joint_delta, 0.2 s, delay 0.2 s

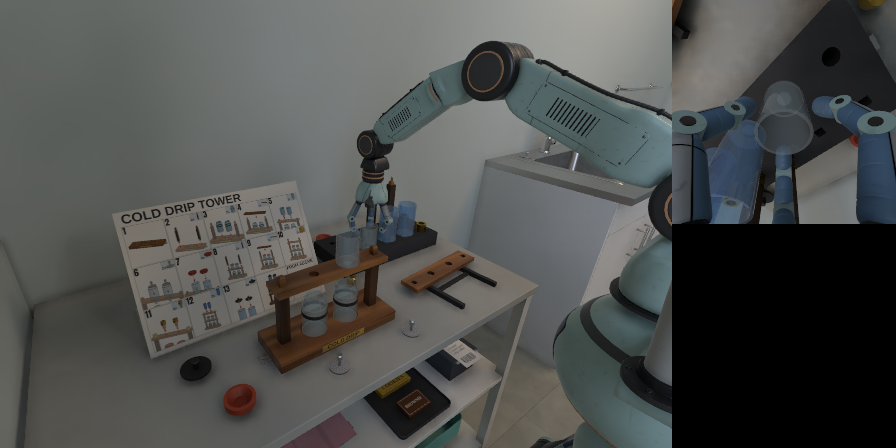R joints -7 56 68 -1 51 -9, 621 73 108, 0 0 -100, 96 27 0, 61, tips 0 -38 146, 33 19 147, -34 19 147. Torso joints 308. Base. Camera -106 705 568, 74 -52 -42, -57 -82 3

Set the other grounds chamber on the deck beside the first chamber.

R500504500500495500485t500508500i492495500m506497500 B500500500
